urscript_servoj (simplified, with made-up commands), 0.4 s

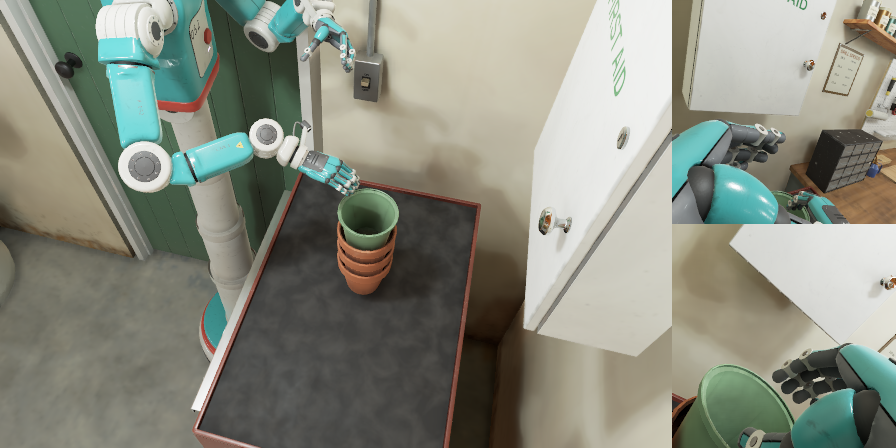R joints 9 50 -26 113 -9 -51 80, 391 -227 289, 55 5 -84, 79 -36 49, 34, tips 10 9 82, 14 53 83, 3 53 83, -8 53 80, -19 55 72. L joints 34 3 -28 110 52 -59 55, 335 -102 457, -19 -94 -28, -96 24 -14, 63, tips 10 8 81, 14 -69 82, 3 -70 83, -8 -70 80, -19 -69 68. Torso joints 718. Camera 470 -858 1015, -9 59 -80, 99 15 0
right: servoj([0.1557, 0.8737, -0.4526, 1.9752, -0.1635, -0.8881, 1.3996])
right: rq_move(120)
right: set_thumb([0.010, 0.009, 0.082])
right: set_index([0.014, 0.053, 0.083])
right: set_middle([0.003, 0.053, 0.083])
right: set_ring([-0.008, 0.053, 0.080])
right: set_little([-0.019, 0.055, 0.072])
left: servoj([0.5947, 0.0462, -0.4847, 1.9253, 0.9134, -1.0232, 0.9651])
left: rq_move(0)
left: set_thumb([0.010, 0.008, 0.081])
left: set_index([0.014, -0.069, 0.082])
left: set_middle([0.003, -0.070, 0.083])
left: set_ring([-0.008, -0.070, 0.080])
left: set_little([-0.019, -0.069, 0.068])
set_torso([0.718])

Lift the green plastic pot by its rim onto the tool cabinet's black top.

right: servoj([0.1443, 0.7443, -0.4755, 1.7729, -0.3093, -0.7313, 1.4339])
right: rq_move(130)
right: set_thumb([0.010, 0.012, 0.082])
right: set_index([0.014, 0.050, 0.083])
right: set_middle([0.003, 0.050, 0.083])
right: set_ring([-0.008, 0.051, 0.080])
right: set_little([-0.019, 0.053, 0.072])
left: servoj([0.5940, 0.0453, -0.4860, 1.9271, 0.9108, -1.0236, 0.9668])
